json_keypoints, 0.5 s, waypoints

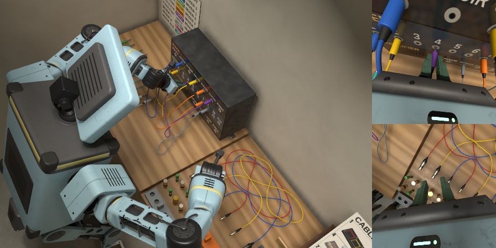R 472 -306 176, 26 27 -93, 70 -71 -1, 30. L 640 167 135, 74 0 -68, 0 -100 0, 12. Base. Camera 10 -743 1519, 32 43 -84, 84 -53 5
{"right": {"points": [441.2, -338.3, 287.6, 454.8, -287.9, 176.7, 489.8, -323.2, 176.1]}, "left": {"points": [551.4, 166.5, 215.9, 640.0, 150.8, 134.8, 639.9, 183.1, 135.0]}, "base": [0.0, 0.0, 0.000]}

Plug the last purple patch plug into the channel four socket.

{"right": {"points": [442.8, -338.2, 286.9, 456.2, -287.8, 176.0, 491.2, -323.2, 175.3]}, "left": {"points": [564.4, 167.7, 215.6, 654.0, 158.9, 135.6, 653.8, 178.9, 135.7]}, "base": [0.3, 0.0, 0.000]}
